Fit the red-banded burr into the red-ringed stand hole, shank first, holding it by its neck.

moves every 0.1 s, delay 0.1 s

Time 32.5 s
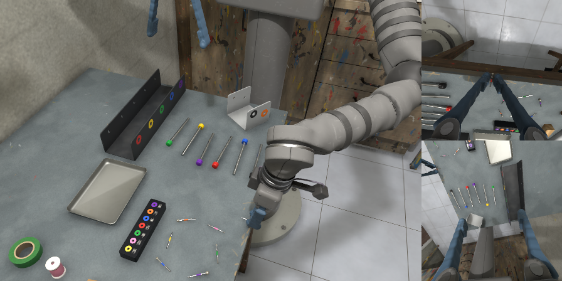C544 R480597435500600500408500540124e412550480 L526671359480598509461500408010e609604400

L502501499509500522500
L502500499509499522500
L502500499509500522500
L502501499509500522500
L502501499509500522500
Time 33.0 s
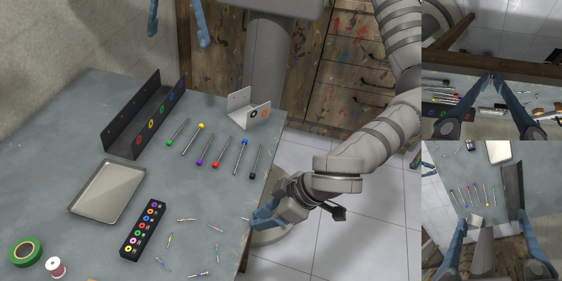C544 R480597435500600500408500540124e412550480 L527671358450584521461500408010e617610405

L501500499509499522500
L501500499509499522500
L502500499508500521500
L502500500508500519500
L501500500506500516500
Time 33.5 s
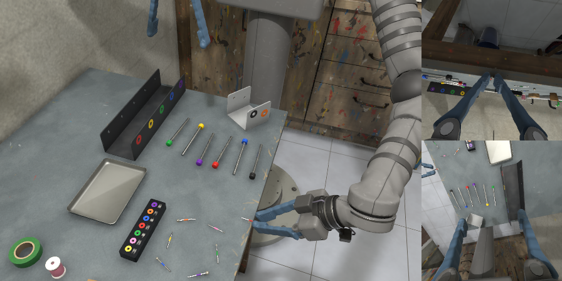C544 R480597435500600500408500540124e412550480 L527671358427561531461500408010e615615409

L500500500504500510500
L500500500502500505500
hold
hold
hold
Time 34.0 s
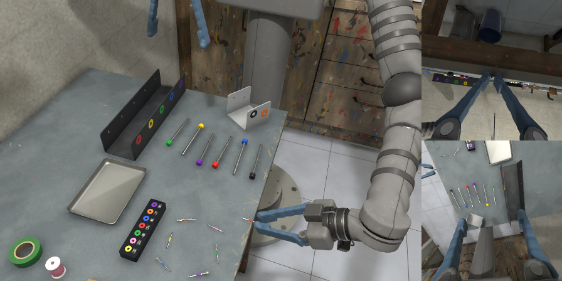C544 R481597435500600500408500540124e412550480 L527671358420550534461500408010e613616409

L499503500500499500500
L498505501500498500500
L497507502
L496507502500498500500
L496505502
L496503501
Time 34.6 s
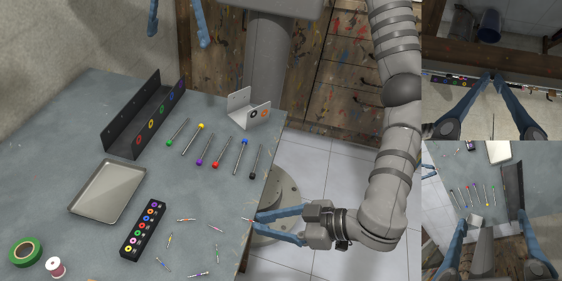C544 R480597435500600500408500540124e412550480 L526673358419550532463500407010e613618411

hold
hold
L499501501500500500490
hold
hold
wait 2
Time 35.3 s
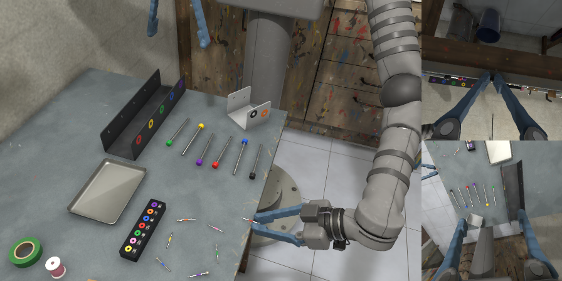C544 R480597435500600500408500540124e412550480 L526674359419550531464500407002e613618411

L499500500
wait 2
L498497500
L497493500
L495487499499501499500
L493483498498502499500
L489481496494505496500
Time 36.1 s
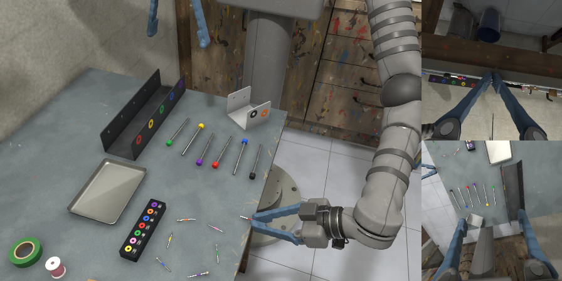C544 R480597435500600500408500540124e412550480 L524671359420551531463500407001e613617410

L484481495490507494500
L479482494486510492500
L476483493484511491500
L475485493483512490500
L475487493483512490500
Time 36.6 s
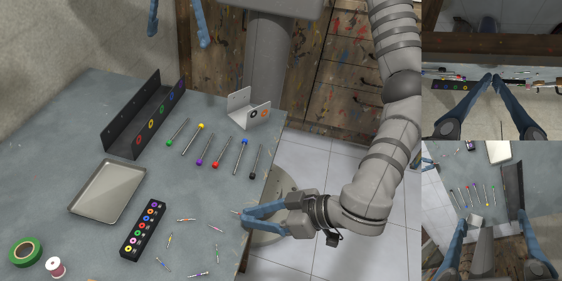C544 R481597435500600500408500540124e412550480 L517663356429563531452488413001e608611405

L475490494483512490500
L475492494483512490500
L475493494483512490500
L475493494483512490500
L475493495483512490500
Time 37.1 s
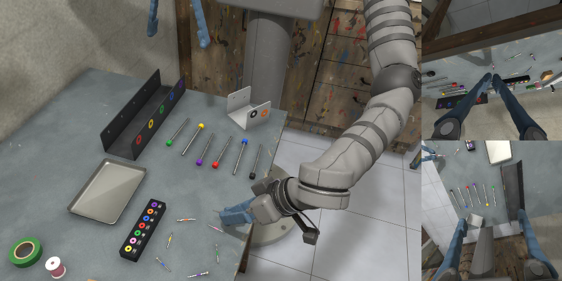C544 R480597435500600500408500540124e413550480 L506659354445580525434477428001e596604400

L474494496483513490500
L475494496483512490500
L474494496483512490500
L474494496483512490500
L474493497483512490500
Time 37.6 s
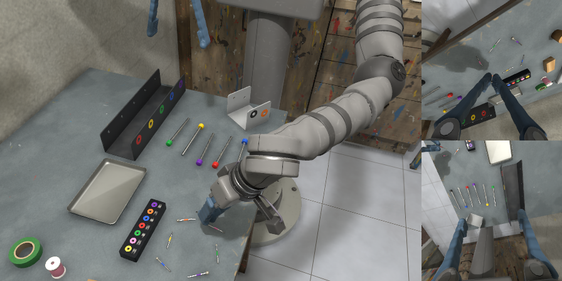C544 R481597435500600500408500540124e413550480 L495657352461591512419472449001e583598398

L474494498483512490500
L474494498482512490500
L474495498482512490500
L474495499483512490500
L473495499483512490500
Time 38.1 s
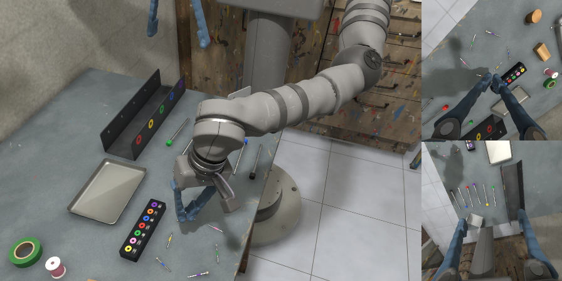C544 R480597435500600500408500540124e412550480 L484654351476597493407475472001e569593399

L473495499483512490500
L473495499483512491500
L474495500483513491500
L474496500483513491500
L473497501482512490500
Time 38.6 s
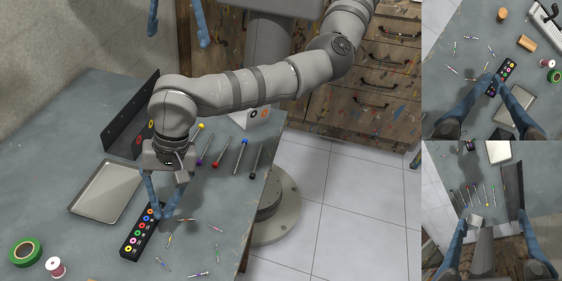C544 R481597435500600500408500540124e413550480 L472652350486595473401484495001e556589404

L474502501483512490500
L475506501484511491500
L481510501487509493500
L487512501491506496500
L494511500
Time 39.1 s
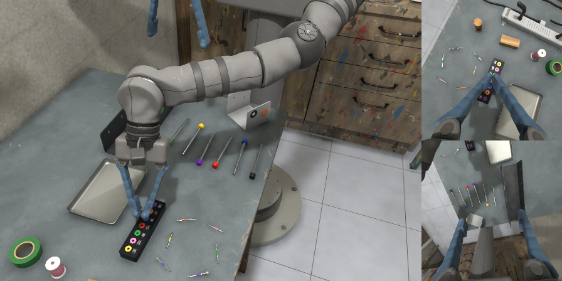C544 R480597435500600500408500540124e413550480 L462654351493588454401499513001e544588412

L497509500
hold
hold
hold
hold
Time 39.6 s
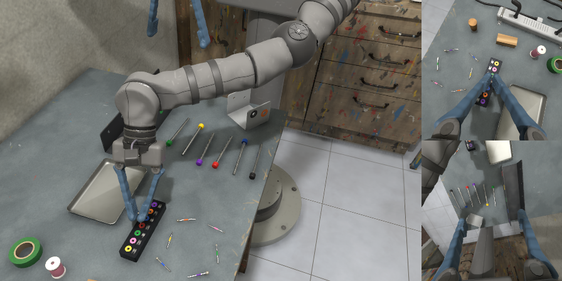C544 R480597435500600500408500540124e412550480 L461657351493587452401500514001e543588413

L501501500
L501502500
L501503500
L500504500
L500504501
L500503500
L500503500
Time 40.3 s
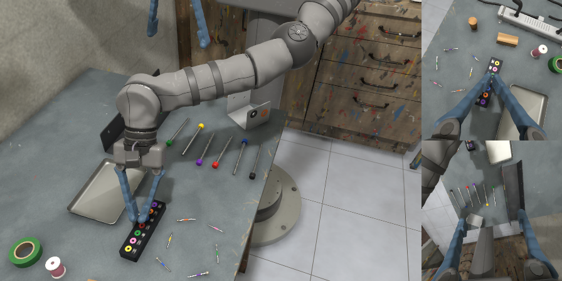C544 R480597435500600500408500540124e412550480 L461658351493587452401500514001e543589413

L500503500
L500504501
L500505501
L500505500
L500506500
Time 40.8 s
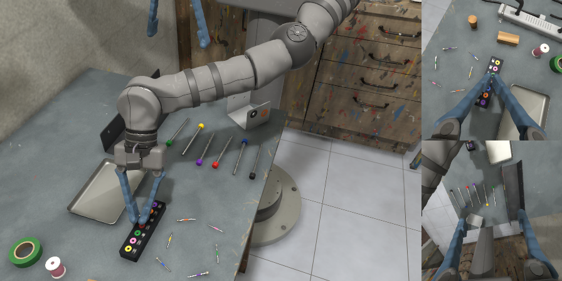C544 R480597435500600500408500540124e412550480 L461660351493587452401500514001e542590414

L500506500
L500506500
L501505500
L501504500
hold
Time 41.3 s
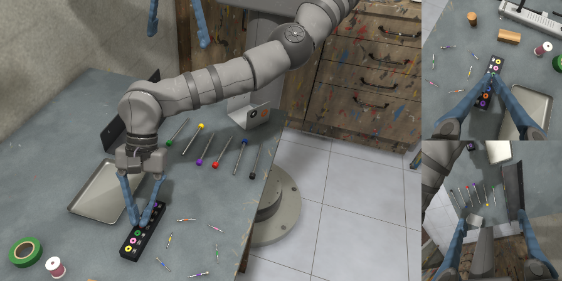C544 R480597435500600500408500540124e412550480 L461662351493587452401500514001e542590415

hold
L500500500
hold
hold
hold
L500500500500500500510
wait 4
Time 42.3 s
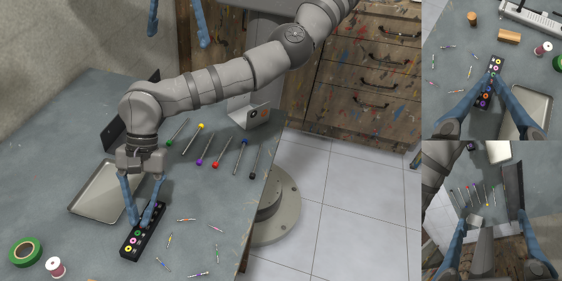C544 R480597435500600500408500540124e412550480 L461662351493587452401500514016e542590415

hold
L500500500500500500510
L500498500
L501494501500500500508
L501488504
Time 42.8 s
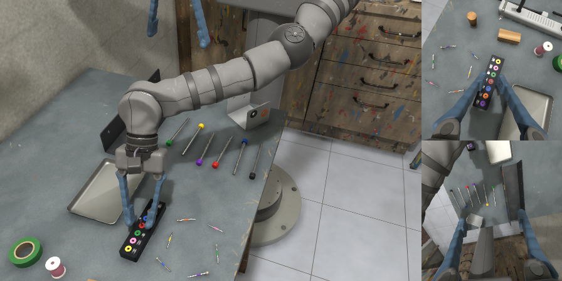C544 R480597435500600500408500540124e412550480 L461662351493587452401500514031e542590414

L502482507500500500506
L502475514
L503468521
L504463530
L505461536e515498488
